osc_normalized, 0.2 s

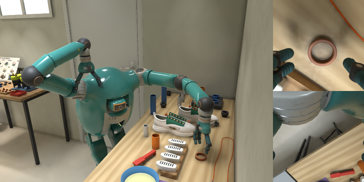R 181 -201 344, 0 0 -100, 0 100 0, 126, tips 0 -75 146, 12 74 147, -12 74 147. L 667 184 66, -2 -1 -100, 93 -38 -1, 73, tips 0 46 145, 12 -44 147, -12 -44 147. Base. Camera 1277 -635 710, -78 54 -32, 58 82 -3

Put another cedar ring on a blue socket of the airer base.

[0.000, 0.000, 0.000, 0.000, 0.000, 0.000, -1.00, 0.000, 0.000, 0.000, 0.000, 0.000, 0.000, 0.000, 0.000, 0.000, 0.021, -0.029, -0.063, 0.000, 0.000, 0.000, -0.16, 0.000, 0.000, 0.000, 0.000, 0.000, 0.000, 0.000, 0.000, 0.000, 0.000, 0.000, 0.000]
